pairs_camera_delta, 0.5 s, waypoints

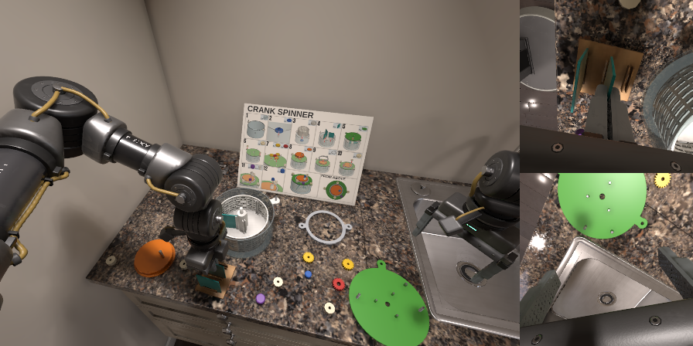R 377 160 500, 0 72 69, -54 -58 61, 110. L -118 231 622, 0 72 69, 30 -66 69, 2. Base. Camera 675, 0 -72 -69

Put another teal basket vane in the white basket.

R: position x=+0 y=+1 z=+0 | L: position x=+16 y=-110 z=-63 rotation rx=+0.2 ry=+13.5 rz=+13.1 grip=-2 | base forward=+0 left=+0 turn_left=+0.0
